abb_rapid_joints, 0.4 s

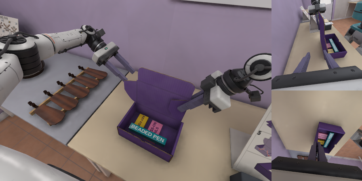R joints 102 34 -111 95 -62 50 -37, 488 -31 171, 2 50 -87, -100 5 1, 6. L joints 86 38 -103 37 -26 91 75, 573 233 191, -11 -81 -57, -99 13 0, 60. Torso joints 376. Base. Camera 146 29 567, 65 25 -71, 36 -93 0
T_ROB_R: MoveAbsJ [102.2,33.5,-111.2,95.1,-62.2,49.7,-37.5], vmax, fine, tool0;
T_ROB_R: g_MoveTo 6.3;
T_ROB_L: MoveAbsJ [85.7,37.7,-102.6,36.7,-25.5,90.6,75.2], vmax, fine, tool0;
T_ROB_L: g_MoveTo 59.6;
Set_torso [376.2];
Set_base [0.0,0.0,0.0];

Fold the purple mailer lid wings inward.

T_ROB_R: MoveAbsJ [102.2,33.6,-111.2,95.2,-62.3,49.6,-37.3], vmax, fine, tool0;
T_ROB_R: g_MoveTo 0.0;
T_ROB_L: MoveAbsJ [85.0,42.9,-102.9,48.9,-26.4,83.1,76.9], vmax, fine, tool0;
Set_base [-0.1,0.1,0.0];
